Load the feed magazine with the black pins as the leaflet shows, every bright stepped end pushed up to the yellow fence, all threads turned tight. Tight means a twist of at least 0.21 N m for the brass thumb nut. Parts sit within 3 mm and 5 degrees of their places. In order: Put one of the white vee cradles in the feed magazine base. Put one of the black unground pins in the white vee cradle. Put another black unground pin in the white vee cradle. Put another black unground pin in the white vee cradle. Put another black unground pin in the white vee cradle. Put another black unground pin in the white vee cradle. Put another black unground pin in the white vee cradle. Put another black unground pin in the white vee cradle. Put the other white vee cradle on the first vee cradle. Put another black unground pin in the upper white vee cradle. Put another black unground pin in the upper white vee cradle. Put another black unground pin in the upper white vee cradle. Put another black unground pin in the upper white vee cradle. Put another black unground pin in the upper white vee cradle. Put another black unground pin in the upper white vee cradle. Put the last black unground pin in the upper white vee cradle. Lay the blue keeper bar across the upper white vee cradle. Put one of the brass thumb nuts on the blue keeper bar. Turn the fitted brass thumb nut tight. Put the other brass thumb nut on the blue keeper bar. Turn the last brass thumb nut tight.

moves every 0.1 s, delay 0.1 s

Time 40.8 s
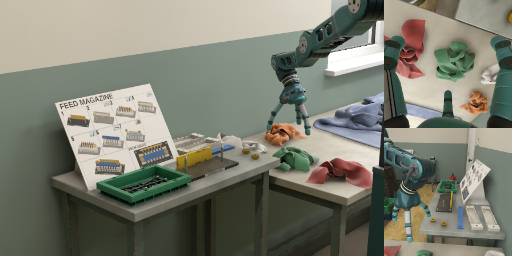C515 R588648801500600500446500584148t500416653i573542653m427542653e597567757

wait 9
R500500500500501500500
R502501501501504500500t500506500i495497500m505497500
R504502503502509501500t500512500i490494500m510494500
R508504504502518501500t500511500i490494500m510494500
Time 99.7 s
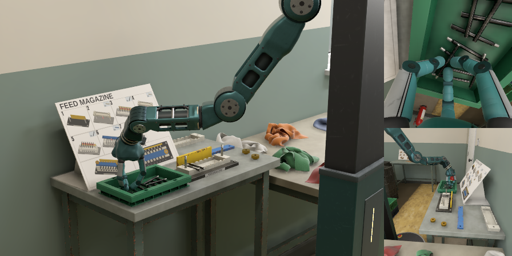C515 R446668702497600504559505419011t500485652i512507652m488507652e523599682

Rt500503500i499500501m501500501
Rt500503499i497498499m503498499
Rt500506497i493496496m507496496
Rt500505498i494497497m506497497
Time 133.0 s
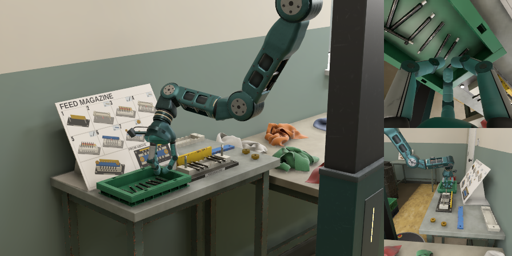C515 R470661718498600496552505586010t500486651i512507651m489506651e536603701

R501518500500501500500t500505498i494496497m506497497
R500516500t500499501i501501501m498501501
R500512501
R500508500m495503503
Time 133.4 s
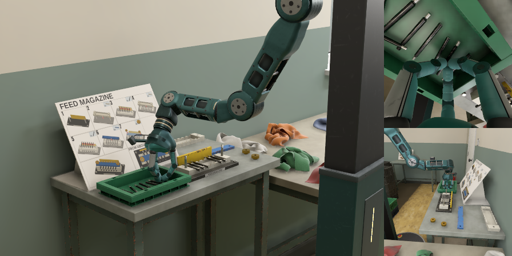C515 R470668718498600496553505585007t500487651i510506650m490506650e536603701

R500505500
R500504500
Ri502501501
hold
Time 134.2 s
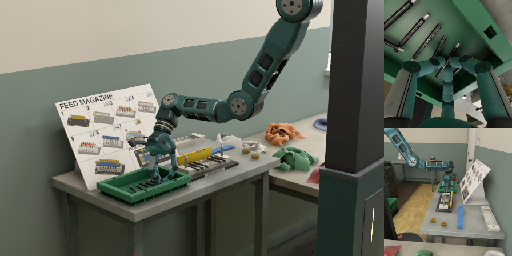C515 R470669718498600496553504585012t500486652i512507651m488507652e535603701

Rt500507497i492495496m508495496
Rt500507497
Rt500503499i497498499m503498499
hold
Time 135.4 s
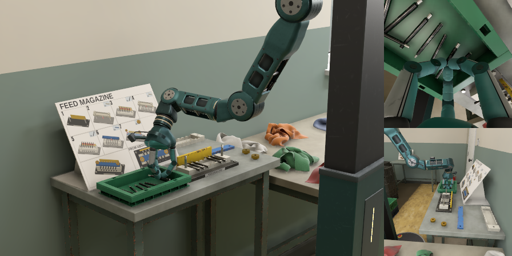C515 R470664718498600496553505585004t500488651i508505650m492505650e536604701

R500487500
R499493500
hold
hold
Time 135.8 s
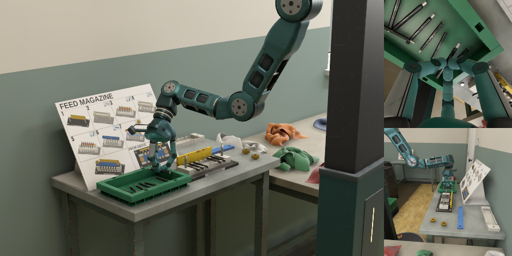C515 R470659718498600496553505585004t500488651i508505650m492505650e536604701

hold
R503497502
R505492505501501500500
R511486511502502503500
R517482516504503505500
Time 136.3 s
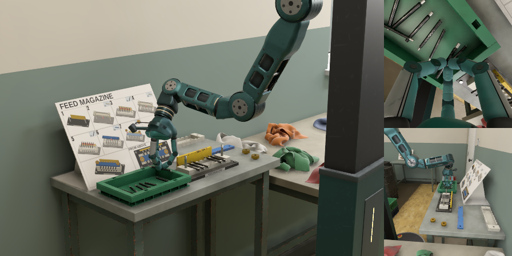C515 R471657720497600497553504584004t500488651i508505650m492505650e537604701

R526480524506504506500
R533481530507506505500
R539486535506507503500
R541491537504508501500
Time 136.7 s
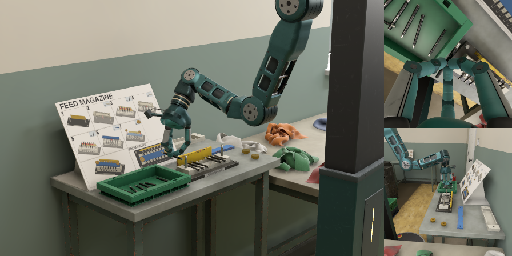C515 R482649730489599506559502581004t500488651i508505650m492505650e546607699

R543496539503508499500
R543499539503508498500
R541503536502508497500
R537507533500507497500
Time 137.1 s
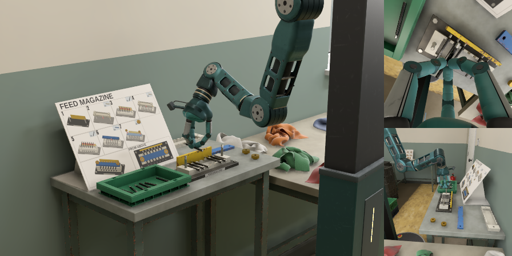C515 R499648746490599511567498574004t500488651i508505650m492505650e553609701

R529514528497504496500
R520520522495502495500
R511526516493500494500
R505527511493500495500
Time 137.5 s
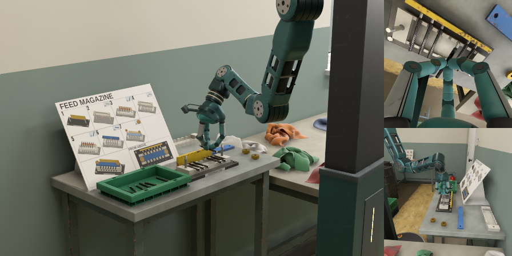C515 R511654757496600506571498570004t500488651i508505650m492505650e555607707

R501524506495499497500
R500519504
R499512502
R498507502
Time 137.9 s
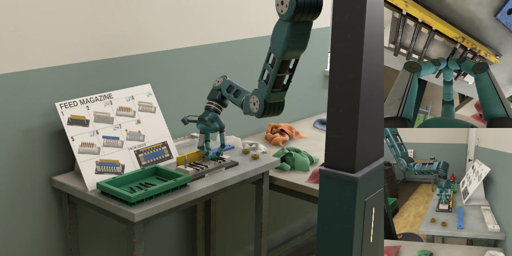C515 R511663759500600500570500571004t500488651i508505650m492505650e553605712

R498503502
R498502502
hold
R499500501
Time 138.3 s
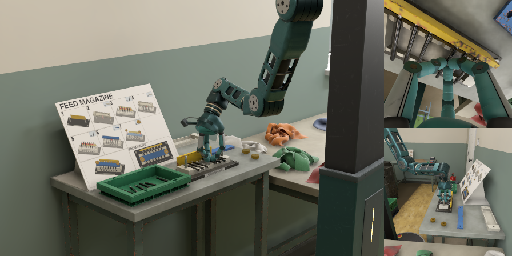C515 R511665760500600500571500571004t500488651i508505650m492505650e553604713

hold
hold
R499500500
hold
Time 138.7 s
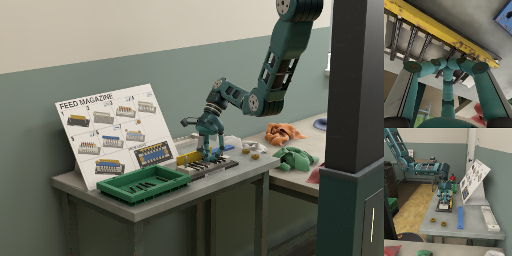C515 R511665760500600500571500571003t500488651i508504650m492505650e553604714

Rt500504499
Rt500502499i500500499m501500500
Rt500498500i504502501m496502501
Rt500495501i506504502m494504502
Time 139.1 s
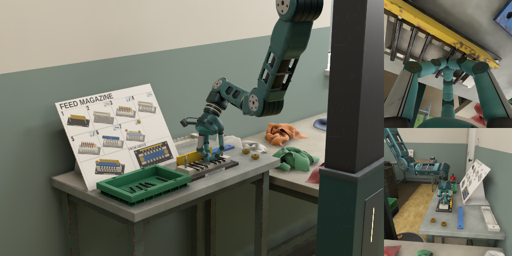C515 R510665760500600500571500571004t500488651i508505650m492505650e552604714

hold
hold
Ri502501501
R500499500
R500498500i502501501
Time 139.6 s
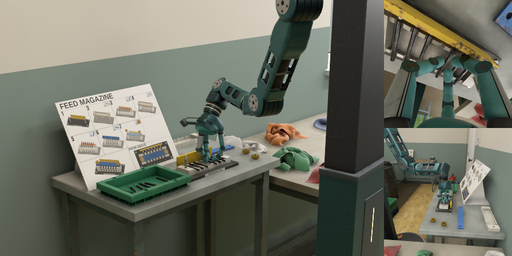C515 R510665760500600500571500571015t500483652i513508652m486508652e552604714

R500494500
R500489499501500501500
R499482498503500502500
R497476495504500503500
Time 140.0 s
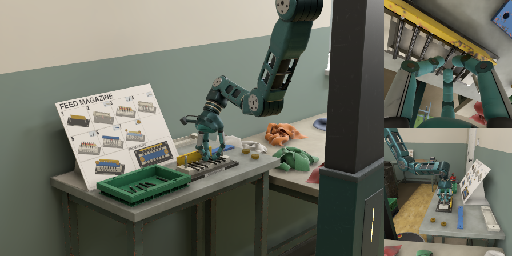C515 R510662760499600501571500571017t500483653i515509653m486508652e553604713

R491473489504499503500
R484474482503498503500
R475482473500497502500
R469490467498495500500
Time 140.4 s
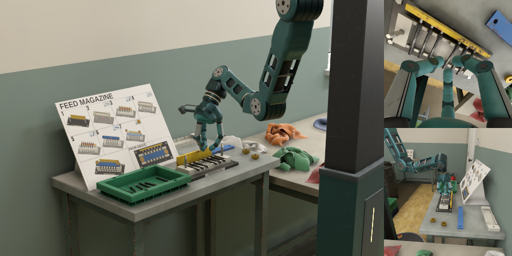C515 R507652756495600506570499572017t500483653i515509653m486508652e553606708

R465498463496494498500
R464503462495493497500
R463505461495493498500
R463506461496493499500
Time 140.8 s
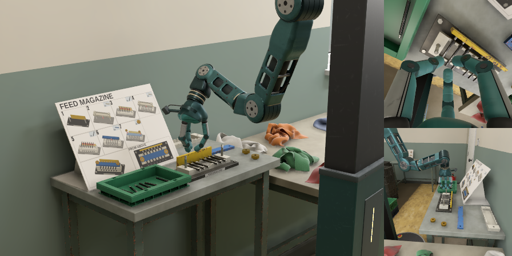C515 R493650741497600502564501577017t500483653i515509653m486508652e548606705

R464506461497493500500
R465507462498493500500
R468509466499495501500
R471512470499496501500
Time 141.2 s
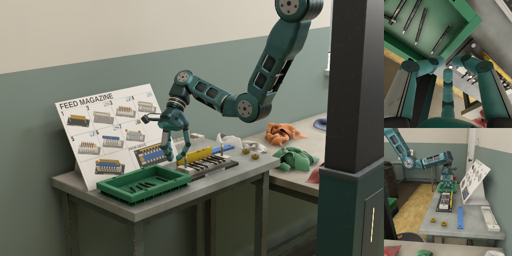C515 R478653725499600497556503583017t500483653i515509653m486508652e541605702

R478514476
R483513482
R490510489500499501500
R494507494
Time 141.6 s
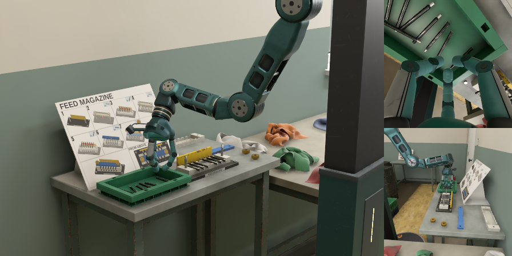C515 R469658715499600496553504585017t500483653i515509653m486508652e536604699

R498504497500500501500
R499501499
hold
hold
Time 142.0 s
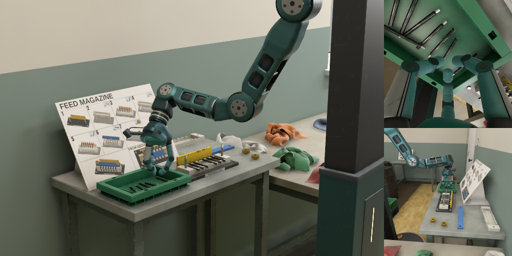C515 R467660713498600496552504585017t500483653i515509653m486508652e535604699

R500504500t500502500i497498499m501499500
R500508500t500505498i493496497m505497498
R500514500500501500500t500501499i498499499m501499500
R499517500t500499501i501501501
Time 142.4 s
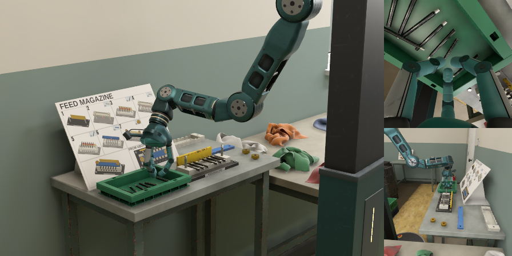C515 R467662713498600496552504585010t500486652i511506651m488507651e535604699

R500517500t500498501
R500513500m499501501
R500509500
R500506500
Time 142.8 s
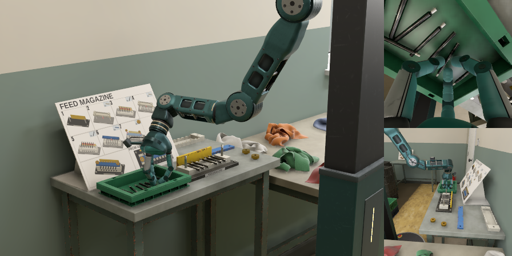C515 R467668713498600496553504585013t500485652i513508653m487507652e535603699

R500504500
R500504500
hold
hold
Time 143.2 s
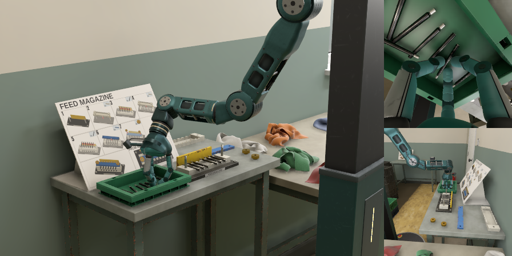C515 R466669713497600497553504585013t500485652i513507652m487507652e534603699

Rt500502500i498499500m502499500
Rt500502499i498499499m502499499
Rt500505498i494496497m506496497
R501503499t500507497i491495496m509495496
Rt500505498i494497497m506497497
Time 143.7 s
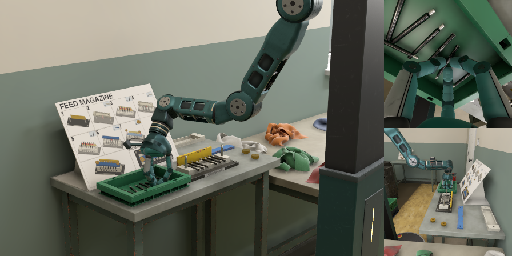C515 R466670713498600497553504585007t500487651i510506651m490506651e534603699

Rt500503499i497498499m503499499
hold
hold
R501500499
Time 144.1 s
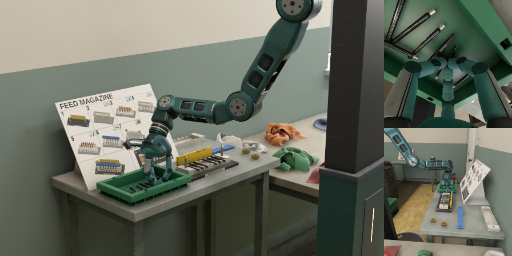C515 R466670713497600497553504585003t500488651i507504650m492504650e535603699

R501498499
R501493500
R500487500
R500481500
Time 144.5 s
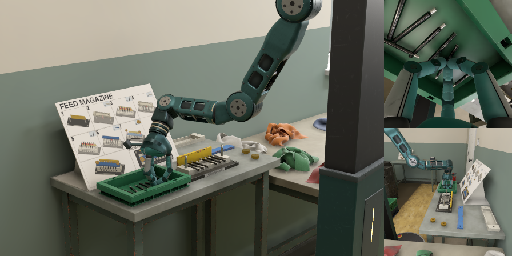C515 R467669713498600496553504585003t500488651i507504650m492504650e535603699

R500478500
R500481500
R500487500
R500493500
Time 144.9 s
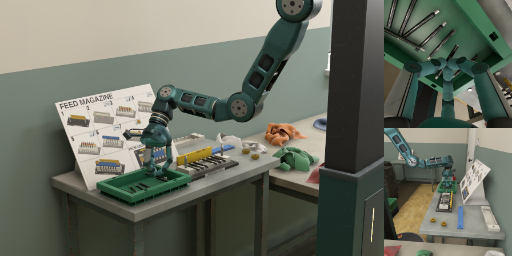C515 R467661713498600497553504585003t500488651i507504650m492504650e535604698

hold
hold
hold
R502497502504497503500
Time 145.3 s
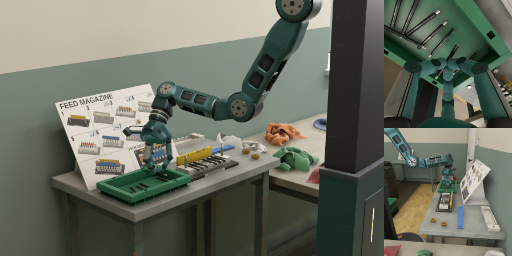C515 R467659713498600496553504585003t500488651i507504650m492504650e535604698

R504493503508493507500
R509489506513488510500
R512485509517484511500
R515484512521480511500
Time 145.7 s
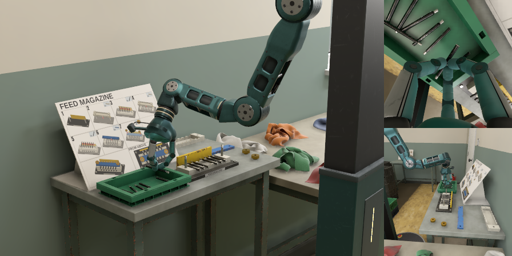C515 R469656715487599509542497591003t500488651i507504650m492504650e540606696

R516485513523476509500
R517489514524473507500
R516491514525470504500
R516494515526468502500
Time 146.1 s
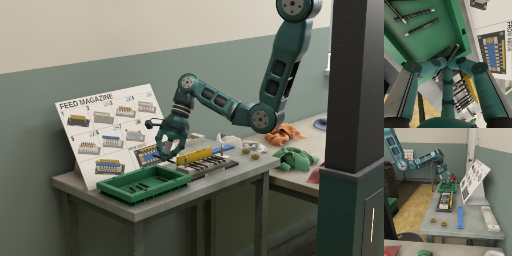C515 R475650721467589532511471595003t500488651i507504650m492504650e550610690

R516495515526466499500
R518498515525465497500
R518499516524465495500
R519500516523464493500
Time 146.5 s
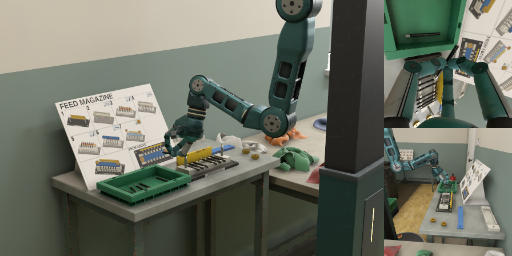C515 R481648728450576541468440573003t500488651i507504650m492504650e558612686

R518500516522464490500
R518500517521464487500
R518500517520464485500
R517499517517465483500
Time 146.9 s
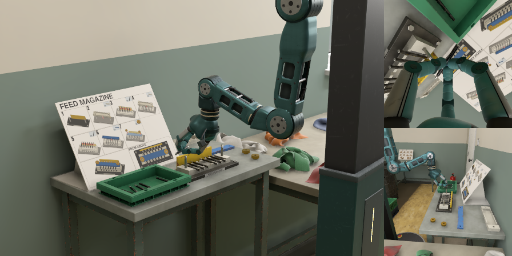C515 R489648735441573535432432527003t500488651i507504650m492504650e563613684

R517499517515466481500
R517499517512468480500
R516499516510469478500
R516499516508472477500
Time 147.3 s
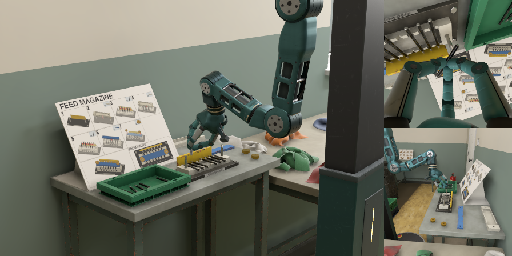C515 R496648741447582523415452478003t500488651i507504650m492504650e562612686

R516500516505475477500
R515504516502479478500
R512508515500481478500
R509516513497483478500
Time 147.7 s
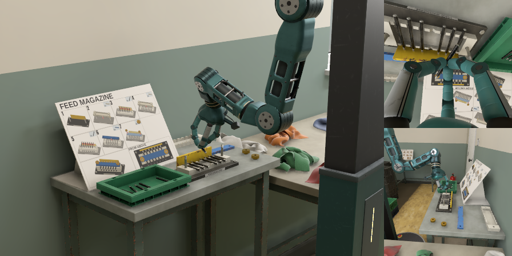C515 R503649748469594513418480447003t500488651i507504650m492504650e556611691

R505522512495486479500
R503525510494489482500
R501525508494491485500
R500522504496495491500
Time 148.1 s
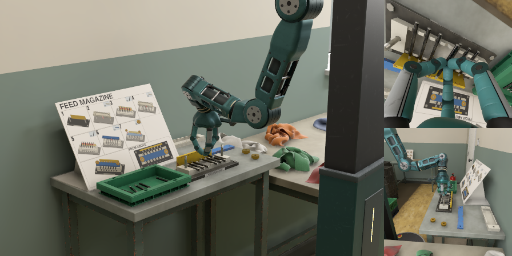C515 R506658752495600502427498432003t500488651i507504650m492504650e548608697

R500516502499498497500
R499510502
R499506502
R498503502
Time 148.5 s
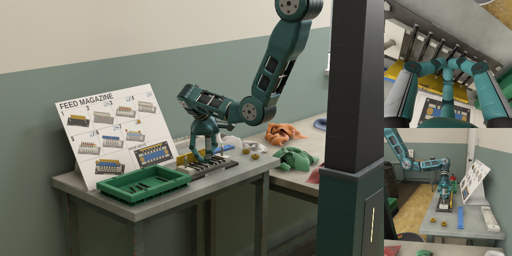C515 R506664753500600499429500430003t500488651i507504650m492504650e545607700

R498502502
hold
R499500501
hold
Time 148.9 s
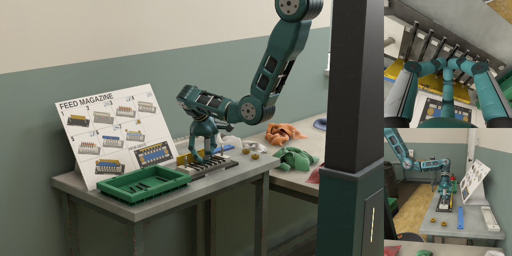C515 R505665754500600500429500430003t500488651i507504650m492504650e544607700

hold
Ri498499499
Rt500500499i502501500m499501500
Rt500496501i506503502m495503502
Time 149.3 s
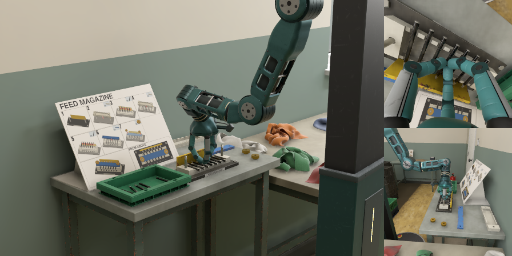C515 R505665754500600500429500430003t500488651i507504650m492504650e544607700

Rt500495501i507504502m493504502
hold
hold
R500499500
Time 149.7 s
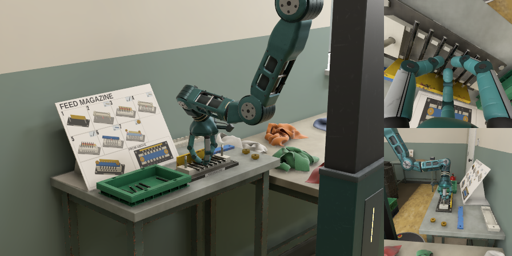C515 R505665754500600500429500430015t500483652i513508652m486508652e544607700

R500498500
R500494500
R500488500
R500482500
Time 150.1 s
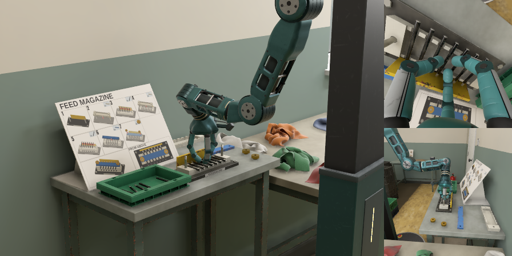C515 R505663754500600500429500430017t500483652i514508652m485508652e544607700

R500478500
R500479500
R500484500
R500490500
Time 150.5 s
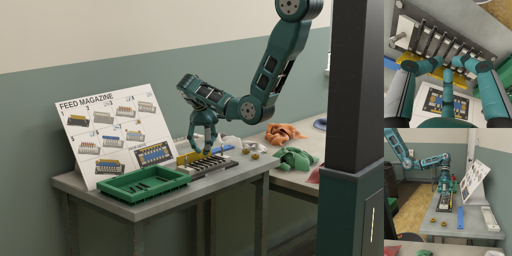C515 R505655754500600500429500430017t500483652i514508652m485508652e544606701

hold
hold
hold
R501498494503503504500t500505500i496498500m504498500
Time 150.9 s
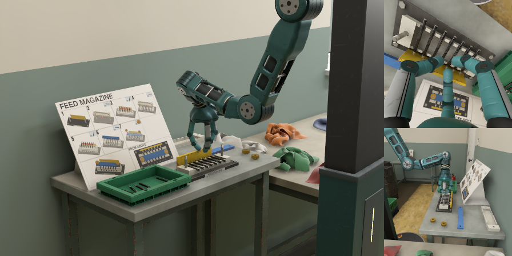C515 R505653754500600500429500430017t500483652i514508652m485508652e544606701

R503497485506506509500
R507496470508508514500t500505500i496498500m504498500
R510493458509509518500t500502499i497498498m503498498
R511493452509510519500t500505497i493496496m507496496
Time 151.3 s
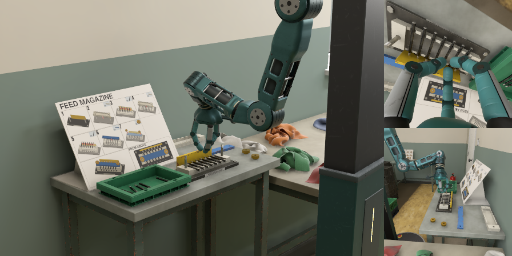C515 R507652746486599509423495436008t500488652i511506652m489506652e551610694

R511496453507511518500t500501500i499499500m501499500
R507506465504513515500t500503499i497498499m503498499
R502517479501515511500t500505498i494496497m506496497
R498527493499516505500i493496496m507496496
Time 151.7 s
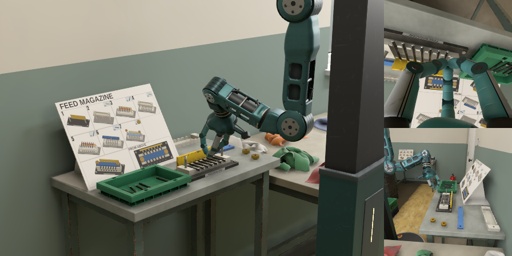C515 R510651730466591523416482449001t500491651i507504651m492504651e570613680

R496533501498516501500t500498501i501501501m499501501
R494531504499513499500t500500501i499500500m501500500
R495527504499509499500
R496517503499505499500t500499501i502501501m498501501
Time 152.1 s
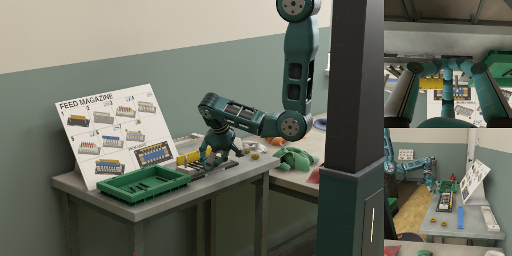C515 R508664730470591528408480467001t500491652i508504651m492504651e570613680

R498509503
R498503502
hold
R500500500
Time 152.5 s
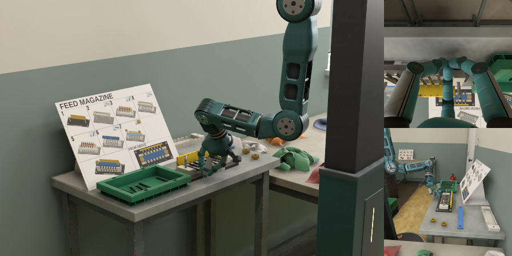C515 R507668731471591528407480470004t500490652i509505652m491505652e567613681

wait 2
R500500500
R499500501
R498500501
R498500502
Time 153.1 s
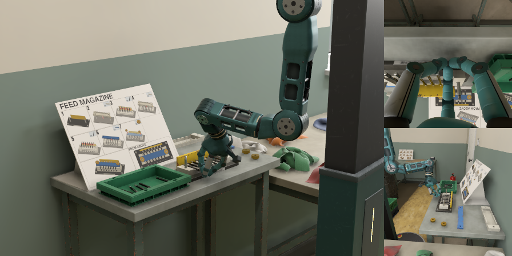C515 R507668731471591528407480470004t500490652i509505652m491505652e567613681

R498500502
R498499502
R498499502
R498500502
